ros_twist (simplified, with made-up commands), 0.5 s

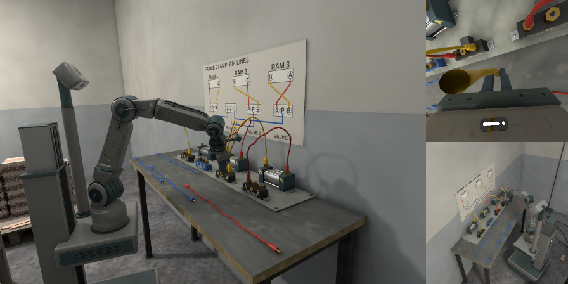R 559 -122 99, 21 32 -92, 4 -95 -32, 14. Base. Camera 242 -1088 429, 27 94 -20, 96 -29 -4

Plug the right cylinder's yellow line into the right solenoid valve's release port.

twist: {linear: {x: 0.114, y: -0.177, z: 0.036}, angular: {x: -0.35, y: -0.73, z: 0.36}}
gripper: {position: 0.000}
cmd_vel: {linear: {x: 0.000, y: 0.000}, angular: {z: 0.000}}
